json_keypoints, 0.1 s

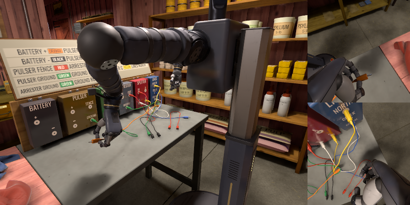R 407 -189 194, -27 83 -48, 29 -41 -87, 16, tips 17 25 106, 17 69 108, 7 43 74, -10 41 66, -22 39 59. L 286 474 121, 49 37 -79, 87 -9 49, 1, tips 18 -34 106, 19 -56 108, 7 -45 63, -10 -43 56, -22 -42 51. Base. Camera -259 781 471, 61 -72 -31, -77 -64 -2
{"right": {"points": [439.6, -289.1, 251.7, 402.0, -181.7, 209.4, 412.5, -196.7, 177.9], "thumb": [16.6, 24.7, 106.3], "index": [17.0, 69.3, 107.5], "middle": [6.5, 43.0, 74.4], "ring": [-9.6, 40.6, 66.4], "little": [-21.5, 39.4, 59.1]}, "left": {"points": [227.1, 429.4, 215.7, 295.0, 473.4, 126.3, 276.4, 475.3, 115.8], "thumb": [17.7, -34.2, 106.2], "index": [18.8, -56.2, 107.8], "middle": [6.7, -45.0, 63.1], "ring": [-10.2, -42.7, 55.7], "little": [-21.6, -41.6, 51.1]}, "base": [0.0, 0.0, 0.000]}

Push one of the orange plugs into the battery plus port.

{"right": {"points": [439.6, -289.1, 251.6, 401.9, -181.6, 209.7, 412.6, -196.8, 177.5], "thumb": [16.7, 24.7, 106.2], "index": [17.3, 69.8, 107.5], "middle": [6.5, 43.3, 74.0], "ring": [-9.6, 40.5, 65.8], "little": [-21.1, 39.3, 58.9]}, "left": {"points": [236.5, 438.5, 217.0, 306.6, 478.0, 127.4, 289.5, 480.9, 117.6], "thumb": [19.9, -54.4, 94.0], "index": [22.7, -36.4, 94.4], "middle": [6.7, -44.9, 63.2], "ring": [-10.6, -42.2, 55.9], "little": [-21.1, -41.6, 51.4]}}
